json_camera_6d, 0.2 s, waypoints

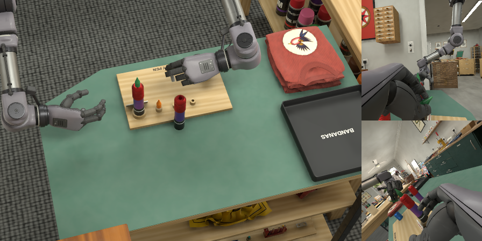R -250 -61 1717, 60 -50 62, 78 53 -32, 48, tips 15 15 124, 23 79 125, 5 78 125, -11 40 66, -27 38 59. L -26 -146 1731, -71 16 68, 65 -21 73, 10, tips 16 -32 125, 21 -56 125, 5 -57 125, -12 -41 59, -27 -39 54. Base. Camera 2321, 3 -55 -83
{"right": {"position": [-0.250, -0.061, 1.717], "rotation": [0.168, -0.683, -0.711, 0.785, 0.529, -0.323], "gripper": 0.048, "thumb": [0.015, 0.015, 0.124], "index": [0.023, 0.079, 0.125], "middle": [0.005, 0.078, 0.125], "ring": [-0.011, 0.040, 0.066], "little": [-0.027, 0.038, 0.059]}, "left": {"position": [-0.026, -0.146, 1.731], "rotation": [-0.261, -0.964, -0.047, 0.649, -0.211, 0.731], "gripper": 0.010, "thumb": [0.016, -0.032, 0.125], "index": [0.021, -0.056, 0.125], "middle": [0.005, -0.057, 0.125], "ring": [-0.012, -0.041, 0.059], "little": [-0.027, -0.039, 0.054]}, "base": [0.000, 0.000, 0.000]}

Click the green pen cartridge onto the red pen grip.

{"right": {"position": [-0.250, -0.061, 1.717], "rotation": [0.168, -0.683, -0.711, 0.785, 0.529, -0.323], "gripper": 0.048, "thumb": [0.015, 0.014, 0.124], "index": [0.024, 0.079, 0.125], "middle": [0.005, 0.078, 0.125], "ring": [-0.012, 0.041, 0.065], "little": [-0.027, 0.038, 0.059]}, "left": {"position": [-0.021, -0.140, 1.711], "rotation": [-0.307, -0.926, -0.219, 0.476, -0.349, 0.807], "gripper": 0.000, "thumb": [0.016, -0.038, 0.124], "index": [0.021, -0.052, 0.124], "middle": [0.005, -0.054, 0.124], "ring": [-0.012, -0.041, 0.059], "little": [-0.028, -0.039, 0.054]}, "base": [0.000, 0.000, 0.000]}
